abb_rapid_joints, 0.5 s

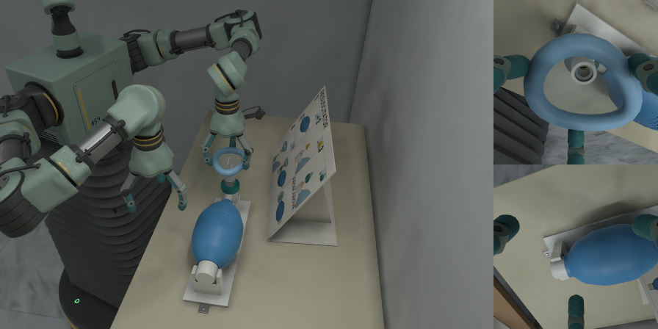R joints 97 42 -72 114 -129 138 142, 429 -195 235, 0 0 -100, 49 87 0, 109, tips 0 -62 146, 54 31 147, -54 32 146. L joints 108 20 -97 98 -107 104 33, 476 50 197, 1 -1 -100, 98 -20 1, 92, tips 0 58 146, 46 -26 146, -45 -25 146. Torso joints 314. Base. Camera 918 -710 881, -35 69 -63, 89 46 1
T_ROB_R: MoveAbsJ [96.7,42.0,-72.5,113.7,-128.6,137.8,141.8], vmax, fine, tool0;
T_ROB_R: g_MoveTo 109.2;
T_ROB_R: Set_thumb [0.0,-62.4,146.3];
T_ROB_R: Set_index [54.4,31.4,146.7];
T_ROB_R: Set_middle [-53.9,31.7,146.2];
T_ROB_L: MoveAbsJ [107.7,20.3,-97.2,98.5,-107.0,104.1,32.7], vmax, fine, tool0;
T_ROB_L: g_MoveTo 92.0;
T_ROB_L: Set_thumb [0.0,57.6,145.9];
T_ROB_L: Set_index [46.2,-25.9,146.5];
T_ROB_L: Set_middle [-44.7,-25.4,146.1];
Set_torso [313.9];
Set_base [0.0,0.0,0.0];

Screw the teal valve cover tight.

T_ROB_R: MoveAbsJ [96.7,41.9,-72.7,113.0,-128.7,137.6,141.3], vmax, fine, tool0;
T_ROB_R: g_MoveTo 109.7;
T_ROB_R: Set_thumb [0.0,-62.7,146.0];
T_ROB_R: Set_index [54.3,31.1,146.4];
T_ROB_R: Set_middle [-54.3,31.8,146.2];
T_ROB_L: MoveAbsJ [106.5,19.9,-98.2,97.8,-107.4,103.7,32.6], vmax, fine, tool0;
T_ROB_L: g_MoveTo 76.9;
T_ROB_L: Set_thumb [0.0,11.7,134.4];
T_ROB_L: Set_index [-4.9,2.8,123.5];
T_ROB_L: Set_middle [6.1,3.4,121.3];
Set_base [-0.1,0.0,0.0];
